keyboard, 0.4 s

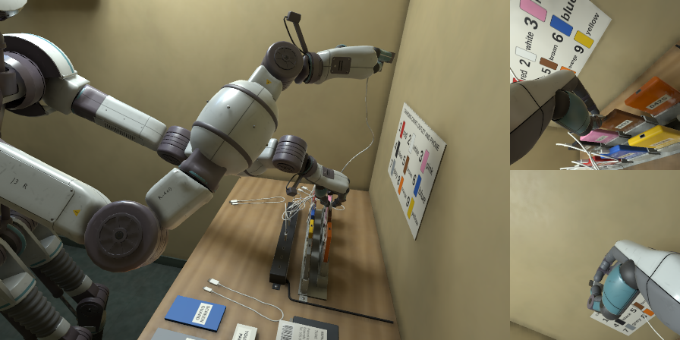R 283 58 756, 62 1 78, 78 1 -62, 2, tips 24 42 133, 27 73 136, 9 56 78. L 254 498 798, 18 88 43, -98 14 14, 0, tips 22 -47 153, 25 -69 154, 9 -55 79. Base. Camera 718, 1 44 90, 100 -2 0

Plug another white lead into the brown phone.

R> x2 L> a1 f2 s3 i7 q1 l2
